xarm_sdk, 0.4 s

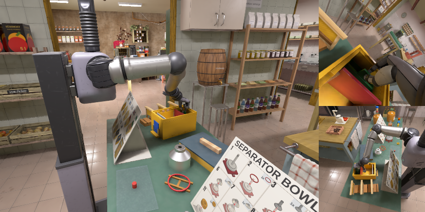R 555 32 116, 9 1 -100, 99 4 9, 0, tips 13 30 104, 14 47 105, 6 38 54, -9 36 48. Base. Camera 3 -819 517, 38 86 -34, 91 -41 -1
arm.set_servo_cartesian([555.2, 31.6, 116.1, 174.8, -0.2, 92.5])
arm.set_gripper_position(0)
arm.move_thumb(13.3, 30.3, 104.3)
arm.move_index(13.7, 47.5, 105.5)
arm.move_middle(5.7, 37.9, 53.9)
arm.move_ring(-9.0, 35.5, 48.0)
base.move(0.0, 0.0, 0.0)

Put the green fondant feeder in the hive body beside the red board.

arm.set_servo_cartesian([552.3, 31.4, 115.4, 174.8, -0.3, 92.5])
arm.set_gripper_position(48)
arm.move_thumb(13.3, 27.3, 104.3)
arm.move_index(13.2, 50.4, 105.4)
arm.move_middle(5.7, 38.0, 53.9)
arm.move_ring(-8.5, 35.1, 48.3)
